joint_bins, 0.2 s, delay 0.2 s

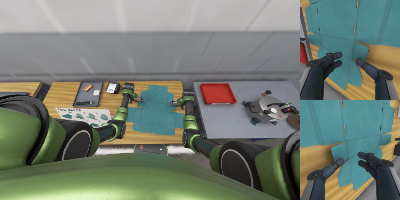R joints 1 11 75 -7 -86 -91, 530 -169 91, 0 54 -84, 0 84 54, 32, tips 0 -22 144, 12 27 147, -12 27 147. L joints 1 11 75 -7 -86 -90, 531 166 91, 0 -54 -84, 0 84 -54, 32, tips 0 22 144, 12 -27 147, -12 -27 147. Torso joints 797. Base. Camera 99 8 983, 46 6 -89, 12 -99 0

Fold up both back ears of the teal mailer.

120 131 113 128 139 137 76 128 127 128 128 128 128 128 128 128 121 131 112 128 139 137 77 128 128 128 128 128 128 128 128 128 128 128 128 128
